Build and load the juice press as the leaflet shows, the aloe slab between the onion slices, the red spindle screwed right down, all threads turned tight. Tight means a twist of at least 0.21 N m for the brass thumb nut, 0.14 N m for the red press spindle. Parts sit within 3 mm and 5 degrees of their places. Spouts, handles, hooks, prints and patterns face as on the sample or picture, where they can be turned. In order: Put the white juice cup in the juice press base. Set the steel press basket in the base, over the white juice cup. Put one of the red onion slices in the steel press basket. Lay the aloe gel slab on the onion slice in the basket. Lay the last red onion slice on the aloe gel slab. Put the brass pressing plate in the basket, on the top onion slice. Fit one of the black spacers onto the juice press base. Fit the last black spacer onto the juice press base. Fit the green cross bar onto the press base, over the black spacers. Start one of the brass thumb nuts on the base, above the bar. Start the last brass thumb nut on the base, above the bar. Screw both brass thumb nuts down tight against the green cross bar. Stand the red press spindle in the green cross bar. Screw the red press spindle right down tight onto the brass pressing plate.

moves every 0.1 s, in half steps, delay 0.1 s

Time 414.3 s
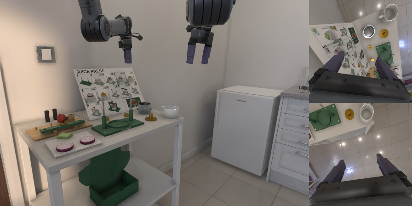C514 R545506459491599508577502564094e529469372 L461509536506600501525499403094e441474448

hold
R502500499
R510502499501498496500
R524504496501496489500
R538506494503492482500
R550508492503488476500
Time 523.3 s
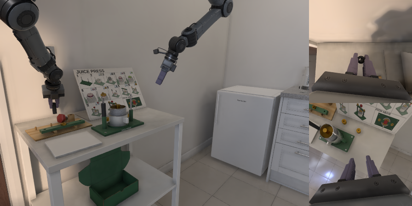C514 R505533502459591508518500598034e592431533 L365565495472586542583500556019e397468400

hold
hold
R500498500
hold
L500496500
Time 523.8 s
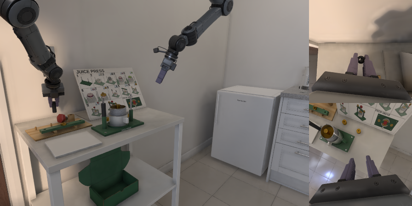C514 R505532502459591508518500598034e592429533 L365564495472586542583500556019e398466400

L502486499
L508478497
L535472491498506501500
L565470485498510501500
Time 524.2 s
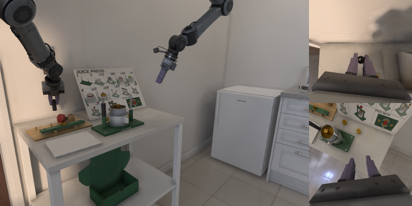C514 R505532502459591508518500598034e592429533 L367561495472586542583500555019e397465398

L582468479499512498500
L588468479499514498500
L590466479497514499500
L594468477497514499500
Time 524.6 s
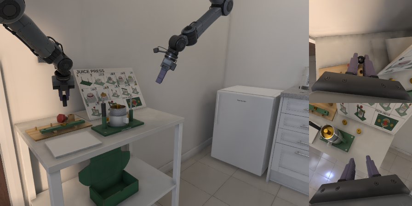C514 R505532501459591508518500598034e592429533 L385554490476587543588501547019e395465388

L592468478500514500500
L591468476500514500500
L590466479499514498500
L590468480499514498500
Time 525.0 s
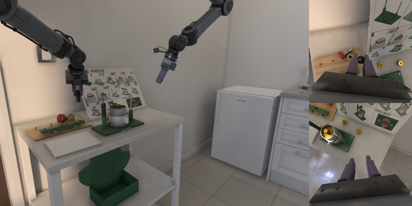C514 R505532501459591508518500598034e592429533 L405546485481587545593501537019e396464380

L593470482500514500500e511508484
L594474484500514500500
L597476489500514500500
L597478493500514500500
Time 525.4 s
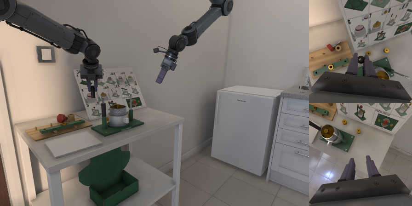C514 R505532501459591508518500598034e592429533 L426540481487587547596500527019e397466377

L598482497502516499500
L599486499502516499500
L599488501500514500500
L600486503502514499500
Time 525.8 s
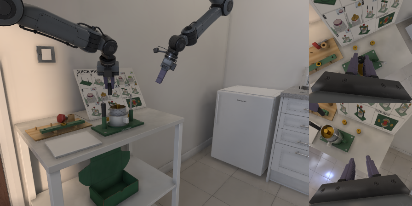C514 R505532501459591508518500598034e592429533 L447536480492587549599500516019e400468381

L592488503502512499500
L580490501502512499500
L561494499500510500500
L536496501e513506521
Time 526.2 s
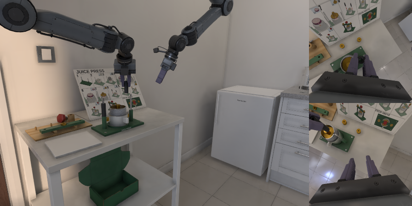C514 R505532502459591508518500598034e592429533 L467534481497586550600500506019e403470391

L517498501500502500500e509504508
Le503502503
hold
hold
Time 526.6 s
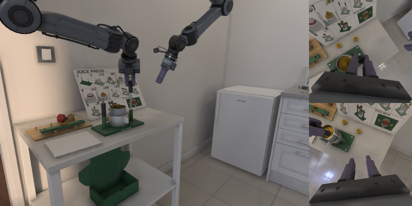C514 R505532501459591508518500598034e592429533 L470533481497587550600500505019e404471394

hold
hold
hold
L499502509
L497504518
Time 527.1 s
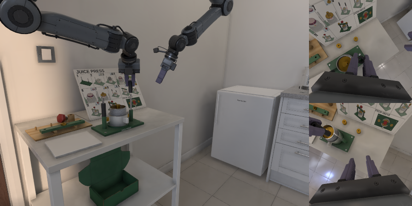C514 R505532501459591508518500598034e592429533 L470533481497587550600500505019e404471394

L499502522
L500504519
L499510511
L499514504
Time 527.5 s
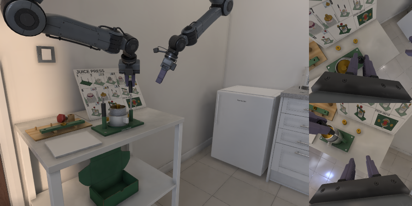C514 R505532502459591508518500598034e592429533 L470534485497587550600500505019e407473395

L500520500
L500524500502500499500
L500534500
L500546500e511506503
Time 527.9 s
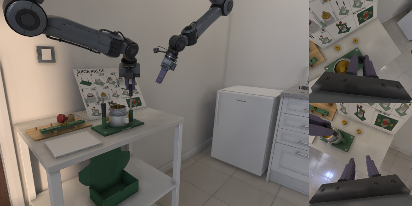C514 R505532502459591508518500598034e592429533 L469539485497586551600500505019e407473396

R500500500 L500550500
L499550498
L497546499
L500542500
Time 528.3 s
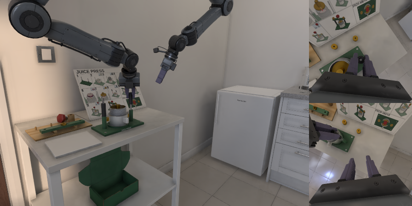C514 R505532502459591508518500598034e592429533 L469550485498586551600500505019e409474397

L500532500
L500520500
L500510500
L500504500
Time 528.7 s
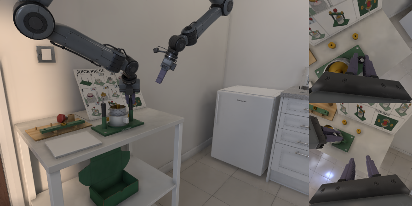C514 R505532501459591508518500598034e592430533 L469556485498586551600500505019e411475398

hold
hold
L500500500500500500515
hold
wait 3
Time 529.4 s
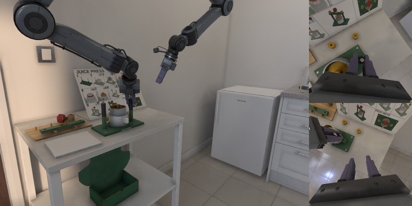C514 R505532501459591508518500598034e592429533 L469557485498586551600500505023e412475398

hold
hold
hold
L500488494
L499474485
